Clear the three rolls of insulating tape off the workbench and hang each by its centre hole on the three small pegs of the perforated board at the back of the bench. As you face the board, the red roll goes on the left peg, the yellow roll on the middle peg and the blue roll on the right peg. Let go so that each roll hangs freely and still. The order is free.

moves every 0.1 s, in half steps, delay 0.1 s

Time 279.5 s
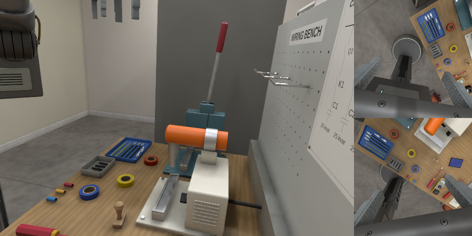C517 R461481423500600500558500419110e419418375 L413471506500600500558500419110e340409518

hold
R500502500 L500504500
R500512500e500512500 L500512500e500512500
R500524500e500526500 L500524500e500526500
R500538500e500538500 L500538500e498538500
R500548502e503546496 L500548500e501544504
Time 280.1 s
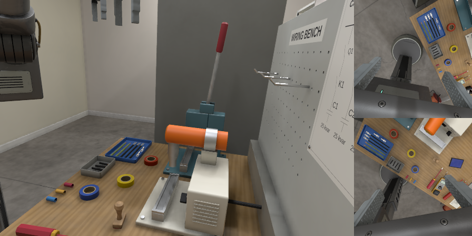C517 R461484423500600500558500419110e420420374 L413474505500600500558500419110e341412518

R500556502e505550495 L500554502e501546506
R500550500e503548496 L500550500e501546504
R500544500e500544500 L500544500e500544500
R498542500e500544500 L498542500e500544500
R498544500e500546500 L498544502e500544500
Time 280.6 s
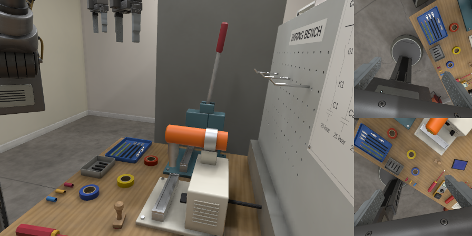C517 R461497423500600500558500419110e420432374 L413487505500600500558500419110e341423519

R498544500e500544500 L500544502e500544500
R500544500e500544500 L500544500e500544500
R500544500e500544500 L500544500e500544500
R500544500e500544500 L500544500e500544500
R500542500e500544500 L500542500e500544500
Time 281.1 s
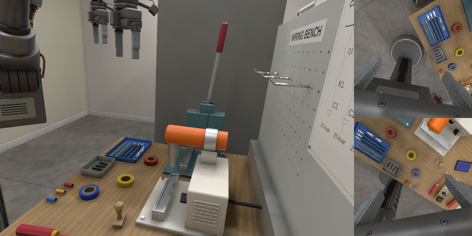C517 R461508423500600500558500419110e420443373 L413498506500600500558500419110e341434519

R500542500e500544500 L498542500e500544500
R500542500e498544502 L498542500e498544500
R500544500e498544502 L500544500e498544498
R498542502e498544502 L500542500e498546498
R498534502e495540505 L500534500e497544493
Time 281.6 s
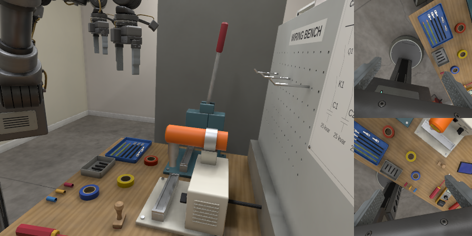C517 R461519423500600500558500419110e420455374 L413509505500600500558500419110e341445519

R500524500e493530507 L500524500e497534493
Le499518496
hold
hold
hold
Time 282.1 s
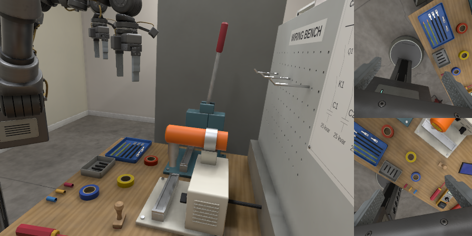C517 R461523423500600500558500419110e419460375 L413513505500600500558500419110e340452518

hold
R491512496500500500480e494502491
R482526490500500502500e490506480
R467546481497500505500
R456564475494502509500
R449580471489502516500
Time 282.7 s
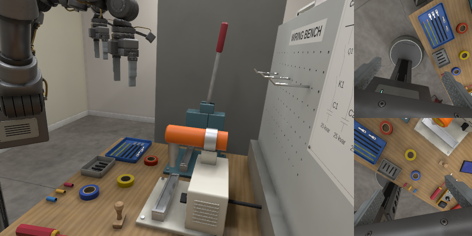C517 R458528421498600499558500419110e418462371 L413513506500600500558500419110e340452518

R447588471485502521500
R447594471485502525500
R448594473484502527500
R450598473482502527500
R456598477483502525500
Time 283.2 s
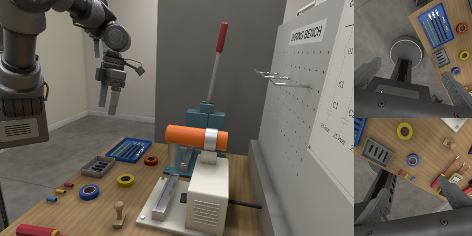C517 R445550414481597487557500418090e428470366 L413513506500600500558500419110e340452518

R461598480485502525500e580552517
R465600481485504525500e587560524
R469602483485504525500e588562537
R474602487485502523500e584562550
R478602489485502523500e582568558
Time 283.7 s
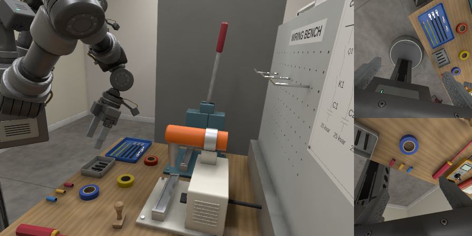C517 R435576409460588474554500416090e448482372 L413513505500600500558500419110e340452518

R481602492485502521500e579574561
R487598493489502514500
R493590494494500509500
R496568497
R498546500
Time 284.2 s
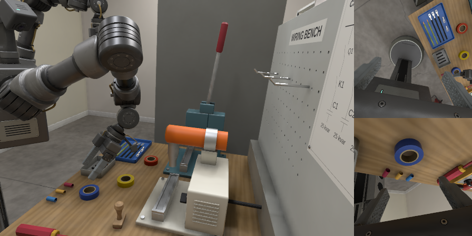C517 R431601407446577465553500415090e467500386 L414513506500600500558500419110e340452518

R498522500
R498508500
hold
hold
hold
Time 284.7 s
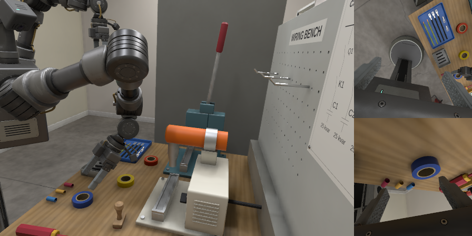C517 R430607406446577466554500416090e469505388 L413513505500600500558500419110e340452518

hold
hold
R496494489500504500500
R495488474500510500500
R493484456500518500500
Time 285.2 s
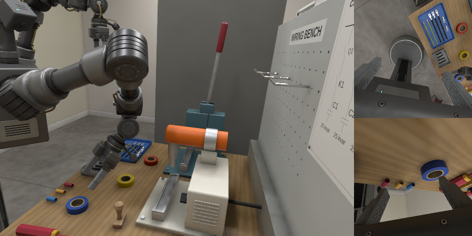C517 R430606406445577466553500415090e469505387 L413513506500600500558500419110e340452518

R489484445500526500500
R486490440500530500500
R487502446500528500500
R492524462498520502500
R496542481498510502500
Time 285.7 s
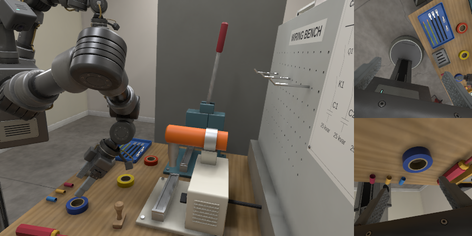C517 R428604393440577479534501406090e459508362 L413513505500600500558500419110e340452518

R499550494
R500550500
R500544500
R500536500
R500520500
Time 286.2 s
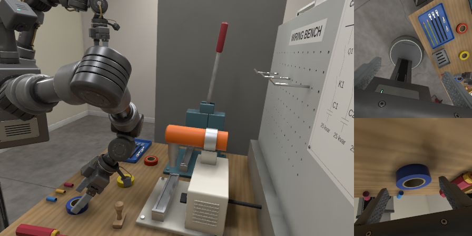C517 R427615390438576481529500404090e462516362 L414513506500600500558500419110e340452518

R500508500
hold
hold
hold
R500500500500500498460
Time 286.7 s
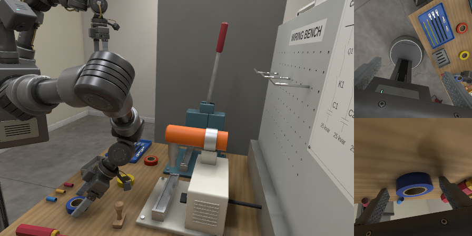C517 R427618390438576481529500404090e463518363 L413513505500600500558500419110e340452518

R500500500500500500460
R500498500500500500460
R500498500500500500460
R500500502500500500490
R498500500500500500490
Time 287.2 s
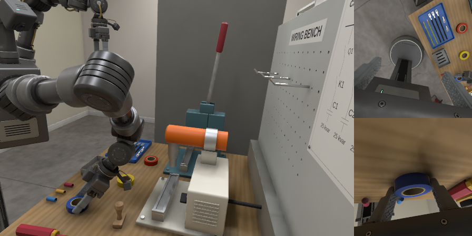C517 R427618390439577481529500404060e463517363 L413513505500600500558500419110e340452518

R500490500500500500490
R500474500
R500448500500500498500
R500420500499500496500e462458466
R506400501500502492500e447428469
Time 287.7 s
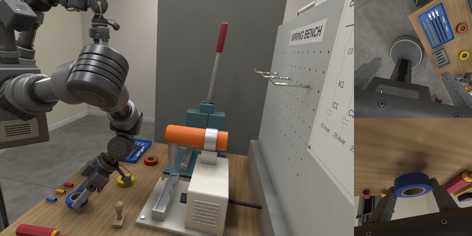C517 R428611390439577482529500404060e461514360 L414513505500600500558500419110e340452518

R510390500500504488500e435404478
R518384500500506480500e415380487
R522384501500508471500e398378491
R531386500501508467500e387388491
R539388500501510464500
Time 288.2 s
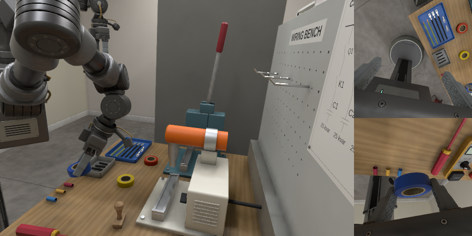C517 R432584391453587484524496403060e442491354 L414513506500600500558500419110e340452518

R547392499501510464500
R556394497500510461500 L500500500
R566396497500510461500
R574400499500510459500
R580406498502510460500e449472508
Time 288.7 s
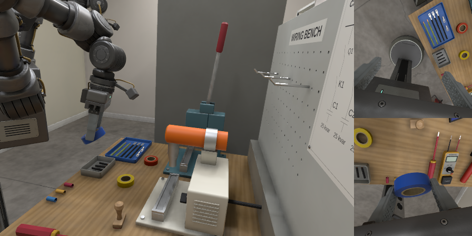C517 R445557390483598488514491401060e416472353 L413513505500600500558500419110e340452518

R585412495500510459500e465480509
R589418492500510459500
R597424493500510459500
R601432494502510460500
R604438493500510459500
